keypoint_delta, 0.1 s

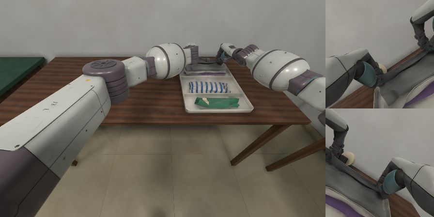R 390 427 844, -6 84 54, -8 -54 84, 0, tips 21 49 154, 25 65 155, 6 61 155. L 187 426 841, 5 84 53, -9 54 -84, 0, tips 20 -47 153, 31 -62 155, 6 -60 154. Base. Head 0 49. Camera 1321, 0 75 66, 100 0 0

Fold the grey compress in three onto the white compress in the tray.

R501508489498500499497495506t503528489i503480492m501491495 L500506489500502499500497506t502489497i499509497m500504499 B500500500 E500500
